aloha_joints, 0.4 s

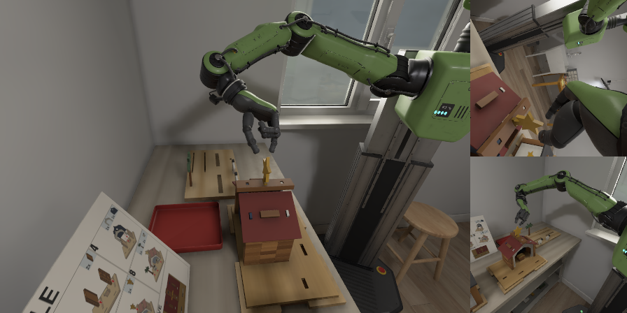R joints -39 118 60 92 6, 459 -468 304, 54 35 -76, -54 84 0, 13, tips 15 27 124, 16 66 126, 6 43 74, -10 40 66. Torso joints 749. Base. Camera 910 -377 536, -82 -30 -50, -36 93 4
[-0.674, 2.054, 1.053, 1.608, 0.113, 0.13, 0.015, 0.027, 0.124, 0.016, 0.066, 0.126, 0.006, 0.043, 0.074, -0.010, 0.040, 0.066, 0.749, 0.000, 0.000, 0.000]

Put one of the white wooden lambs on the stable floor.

[-0.863, 2.239, 0.836, 1.842, 0.034, 0.13, 0.015, 0.027, 0.124, 0.016, 0.067, 0.126, 0.006, 0.043, 0.074, -0.010, 0.040, 0.066, 0.747, 0.000, 0.000, 0.000]
